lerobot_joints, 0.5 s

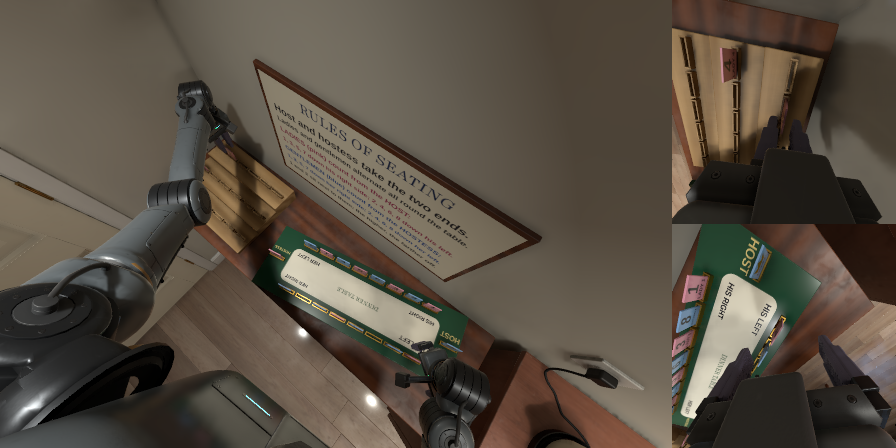R joints -28 13 -17 132 16 -102 49, 252 -204 936, 0 0 -100, -69 -73 0, 94. L joints 36 29 34 42 3 -87 37, 490 673 933, 0 0 -100, 99 -12 0, 20. Torso joints 566. Base. Camera 207 31 1674, 31 20 -93, 55 -84 0
{"right_j1.pos": -27.6, "right_j2.pos": 13.5, "right_j3.pos": -17.1, "right_j4.pos": 132.1, "right_j5.pos": 15.7, "right_j6.pos": -102.4, "right_j7.pos": 49.3, "right_grip.pos": 100, "left_j1.pos": 36.2, "left_j2.pos": 28.9, "left_j3.pos": 33.8, "left_j4.pos": 42.1, "left_j5.pos": 2.7, "left_j6.pos": -87.3, "left_j7.pos": 37.1, "left_grip.pos": 21, "t1.pos": 565.8, "forward.pos": 0.0, "left.pos": 0.0, "turn_left.pos": 0.0}

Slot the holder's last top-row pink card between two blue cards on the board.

{"right_j1.pos": -27.6, "right_j2.pos": 13.5, "right_j3.pos": -17.1, "right_j4.pos": 132.2, "right_j5.pos": 15.7, "right_j6.pos": -102.4, "right_j7.pos": 49.3, "right_grip.pos": 100, "left_j1.pos": 38.1, "left_j2.pos": 29.9, "left_j3.pos": 33.1, "left_j4.pos": 33.9, "left_j5.pos": 2.5, "left_j6.pos": -80.9, "left_j7.pos": 37.2, "left_grip.pos": 21, "t1.pos": 565.8, "forward.pos": 0.0, "left.pos": 0.0, "turn_left.pos": 0.0}
